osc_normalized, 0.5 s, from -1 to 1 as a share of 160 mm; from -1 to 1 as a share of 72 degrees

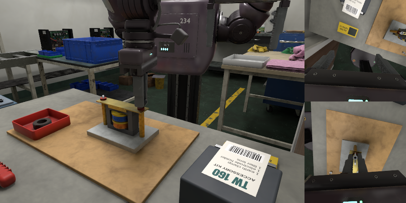R 510 12 120, 0 -1 -100, 100 5 0, 12. L 451 211 251, 0 0 -100, 0 -100 0, 110. Base. Camera 916 186 288, -88 -32 -36, -34 94 -1

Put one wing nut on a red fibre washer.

[0.003, -0.002, 0.003, 0.000, 0.001, -0.697, 1.00, 0.000, 0.000, 0.000, 0.000, 0.000, 0.000, -1.00, 0.000, 0.000, 0.000]
